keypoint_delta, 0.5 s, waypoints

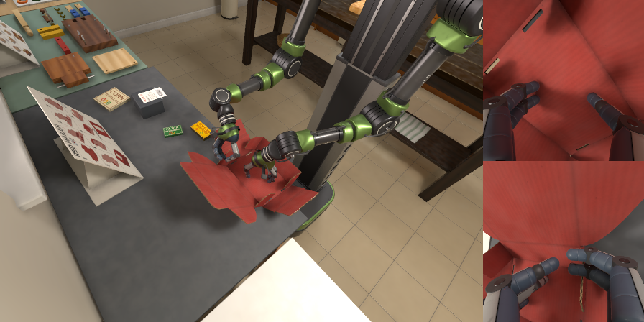R -4 773 570, -10 84 -54, -71 32 62, 10, tips 0 -14 130, 12 13 130, -12 13 131. L 143 845 550, 0 100 0, -99 0 11, 72, tips 0 45 145, 12 -44 146, -12 -44 146. Base. Camera 864, 7 80 59, 100 -8 0

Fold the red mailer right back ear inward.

R550512541485494493491490487t500500500i500500500m500499499 L502516501495501500504501499t500505500i500506501m500503501 B500500500
